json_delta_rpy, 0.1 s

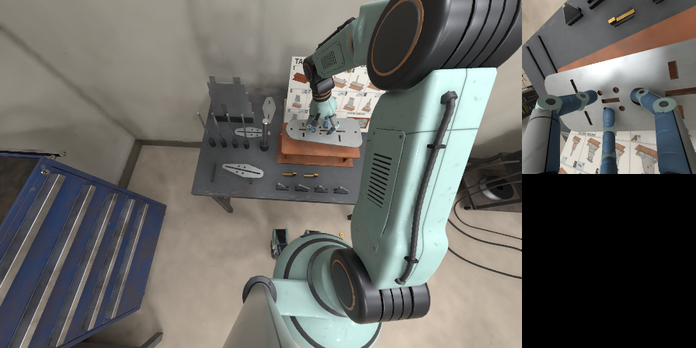R 470 -19 918, -17 -35 -92, 75 56 -35, 35, tips 0 -27 143, 28 23 149, -12 7 140. Base. Camera 30 213 1501, 37 2 -93, 5 -100 0

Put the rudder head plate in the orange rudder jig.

{"arm": {"position": {"x": -1.1, "y": -0.3, "z": -4.6}, "rotation": {"roll": -0.1, "pitch": 0.1, "yaw": 0.0}, "grip": 0.14}}
